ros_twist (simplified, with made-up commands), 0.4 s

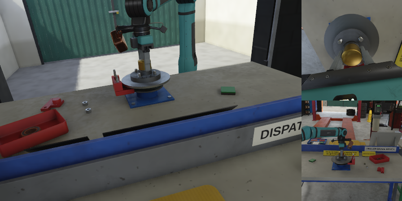R 389 -437 132, 0 0 -100, 99 -11 0, 50. Camera 1168 -785 371, -82 38 -42, 45 89 -8

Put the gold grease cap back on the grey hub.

twist: {linear: {x: -0.001, y: -0.004, z: 0.012}, angular: {x: 0.00, y: 0.00, z: 0.00}}
gripper: {position: 0.040}
